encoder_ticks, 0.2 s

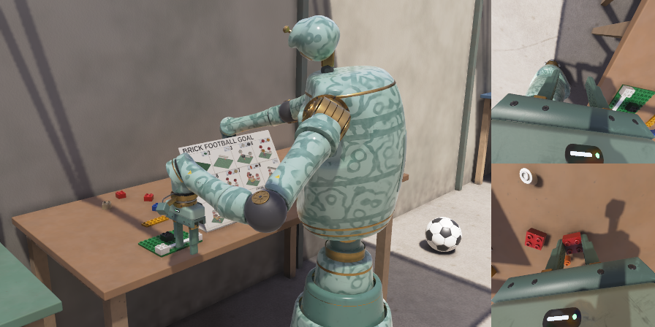R joints 58 58 -61 52 103 -88 -41, 490 -562 33, 0 0 -100, 85 -53 0, 31. L joints 39 57 -39 113 105 -123 -42, 421 326 112, 0 1 -100, 81 -58 0, 51. Torso joints 317. Base. Camera 47 1506 692, 17 -95 -28, -98 -17 -1
2712,2706,1357,2644,3223,1047,1578,31,2495,2692,1610,3339,3248,648,1567,51,317,0,0,2048

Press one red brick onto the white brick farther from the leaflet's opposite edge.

2737,2748,1363,2716,3252,984,1636,21,2495,2692,1610,3339,3248,648,1567,51,317,0,0,2048
